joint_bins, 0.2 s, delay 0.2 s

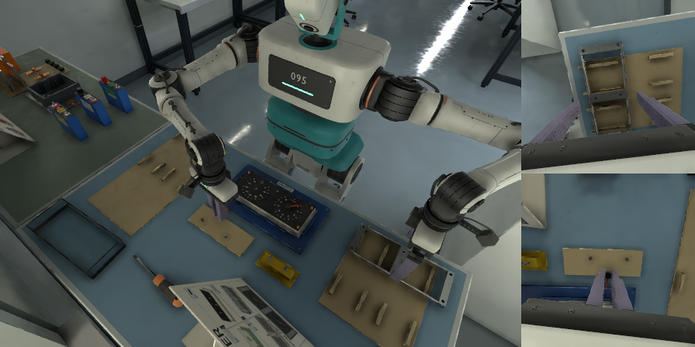R joints 83 15 -83 86 82 -95 76, 471 -24 45, 1 0 -100, -9 -100 0, 14. L joints 106 103 -102 128 -90 95 -63, 280 438 68, 0 0 -100, 100 3 0, 128. Torso joints 297. Base. Camera 755 340 748, -52 -40 -76, -61 79 1

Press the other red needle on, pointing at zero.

128 131 131 160 133 123 196 0 128 128 128 128 128 128 128 254 128 128 128 128
